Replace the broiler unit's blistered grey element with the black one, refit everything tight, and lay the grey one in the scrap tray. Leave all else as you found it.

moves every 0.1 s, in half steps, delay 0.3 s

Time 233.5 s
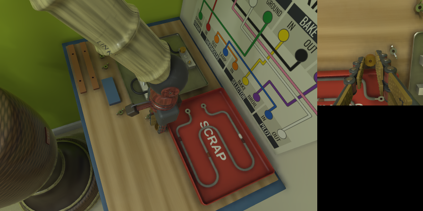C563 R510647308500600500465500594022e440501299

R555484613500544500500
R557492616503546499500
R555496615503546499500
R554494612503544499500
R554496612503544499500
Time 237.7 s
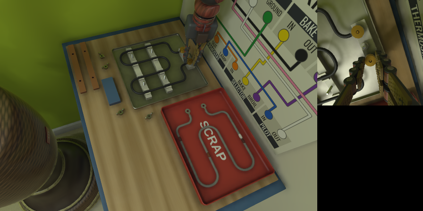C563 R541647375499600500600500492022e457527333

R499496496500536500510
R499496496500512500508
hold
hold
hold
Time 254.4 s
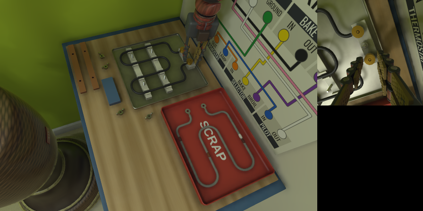C563 R541646375500600500599500514030e457526333

R499496497500468500500
hold
R499496497500498500500
hold
hold
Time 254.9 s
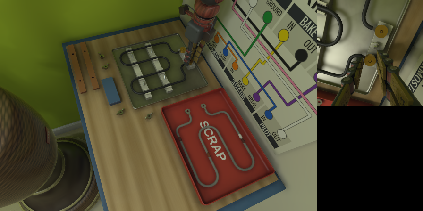C563 R541647375500600500572500570026e457527334

R499496497500500500493
R499494497500500500504
hold
hold
hold
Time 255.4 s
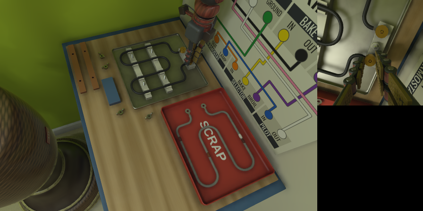C563 R541647375500600500571500570022e457527334

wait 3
R499494497502544501500
R499494497503588499500
R499494497501606498500
R499494497500608500500
R499494497500608500500
R499494497501606498500
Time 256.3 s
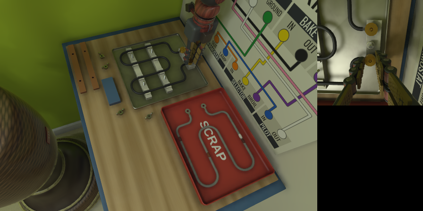C563 R541647375500600500594500535022e457527333

R499494497501606498500
R499494497503602499500
R499494497502570501500
R499494497500532500510
R499494497500510500508
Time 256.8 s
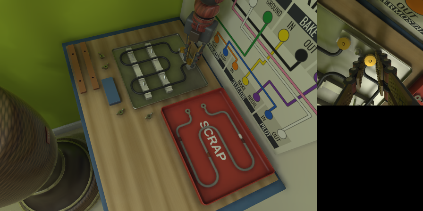C563 R541647375500600500580500440022e457527334

hold
hold
R499494497
hold
R496496499
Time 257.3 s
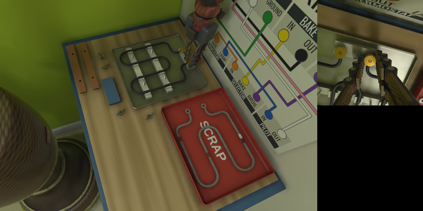C563 R541647375500600500564500423026e457527333

R497482497
R497468497500494500500
R499470497500456500500
R497490497500416500500
R499506497500396500500
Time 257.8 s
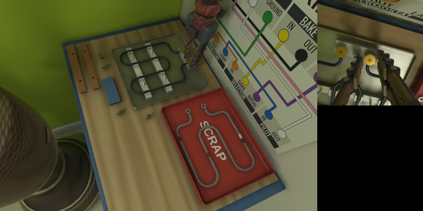C563 R541643375500600500565500424030e457525333

R499510497500392500500
R499514497500392500500
R497516497500394500500
R497510497500394500500
R499500497500400500487
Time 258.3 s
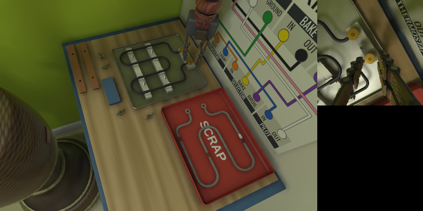C563 R541644375500600500600500494030e457525333

R499496497500432500500
R499496497500466500500
hold
hold
hold
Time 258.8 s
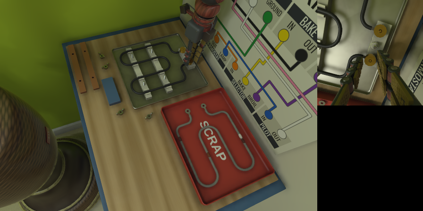C563 R541647375500600500573500568030e457527333

R499496497501500498500
R499496497501500498493
R499496497500500500504
hold
hold
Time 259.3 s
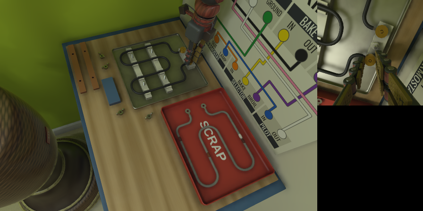C563 R541647375500600500571500570023e457527334

R499496497500544500500
R497496497500590500500
R497496497500606500500
R499496497503606499500
R499496497503608499500
R499496497500608500500
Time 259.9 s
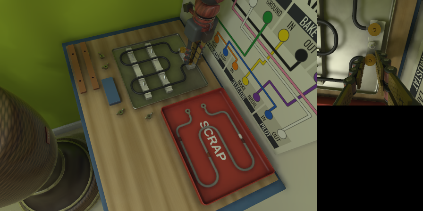C563 R541647375500600500590500543022e457527334

R499496497500606500500
R499496497500600500500
R499496497500568500500
R499496497501534498510
R499496497501512498508
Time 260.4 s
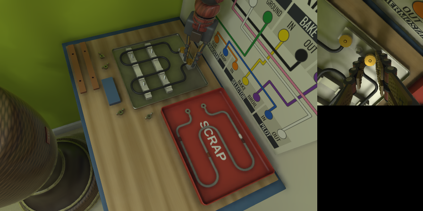C563 R541647375500600500585500448022e457527334

hold
hold
hold
hold
R497494497
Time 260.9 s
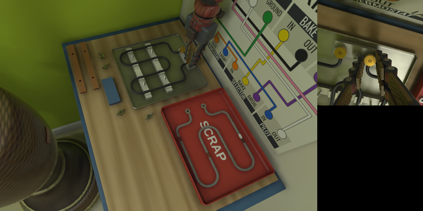C563 R541647375500600500563500423026e457526333

R497480497
R499466497500492500500
R499472497500456500500
R497490497499416502500
R499504497499396502500
